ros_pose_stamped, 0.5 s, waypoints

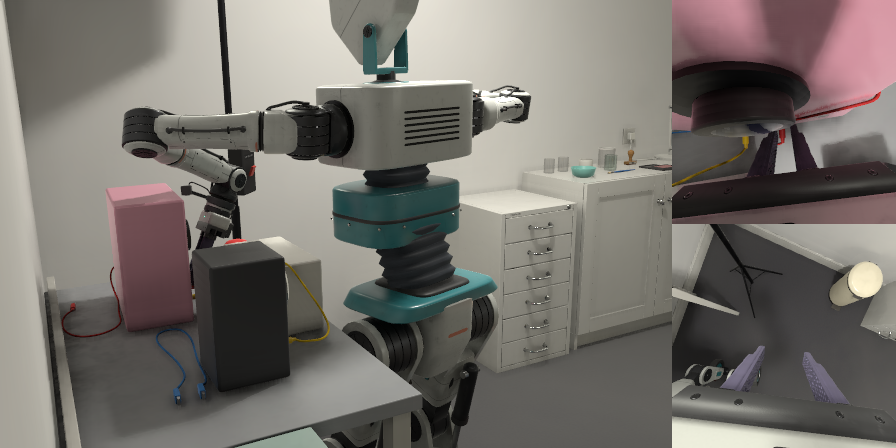R 417 -392 190, 14 1 -99, 0 -100 -1, 70. L 363 356 53, 2 46 -89, 94 -30 -14, 23. Base. Camera -973 1010 520, 75 -62 -23, -64 -77 -3
right_pose: {position: {x: 0.4174, y: -0.3916, z: 0.1899}, orientation: {x: -0.997, y: -0.001, z: -0.071, w: 0.004}}
right_gripper: {position: 0.0705}
left_pose: {position: {x: 0.3628, y: 0.3556, z: 0.0530}, orientation: {x: -0.792, y: -0.561, z: -0.145, w: 0.189}}
left_gripper: {position: 0.0235}
base: {forward: 0.0000, left: 0.0000, turn_left: 0.000}

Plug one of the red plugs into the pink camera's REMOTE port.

right_pose: {position: {x: 0.4170, y: -0.3916, z: 0.1901}, orientation: {x: -0.997, y: -0.001, z: -0.071, w: 0.004}}
left_pose: {position: {x: 0.3675, y: 0.3270, z: 0.0976}, orientation: {x: -0.805, y: -0.545, z: -0.143, w: 0.184}}
left_gripper: {position: 0.0232}
base: {forward: 0.0000, left: 0.0001, turn_left: 0.000}
